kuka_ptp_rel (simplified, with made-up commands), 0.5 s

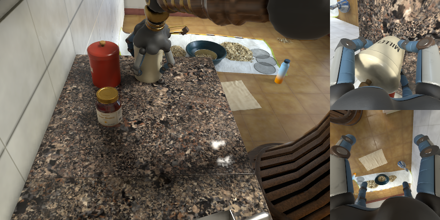R joints -33 100 81 124 83 92 132, 531 -452 264, 10 0 -100, 71 -70 7, 195, tips 0 -110 179, 109 0 179, 0 109 179, -109 0 179. L joints 33 92 -106 87 -84 52 -145, 805 61 67, 18 -33 -93, -93 25 -27, 97, tips 0 60 178, 58 0 178, -1 -56 178, -58 0 178. Torso joints 335. Camera 628 849 554, 9 -74 -67, -98 -18 6

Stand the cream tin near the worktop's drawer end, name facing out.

L: GRIP(98.2)
L: SET_thumb({thumb_x 0.0, thumb_y 32.5, thumb_z 10.1})
L: SET_index({index_x 47.1, index_y 0.5, index_z 18.6})
L: SET_middle({middle_x -2.7, middle_y -45.1, middle_z 18.2})
L: SET_ring({ring_x -47.1, ring_y -3.8, ring_z 20.0})
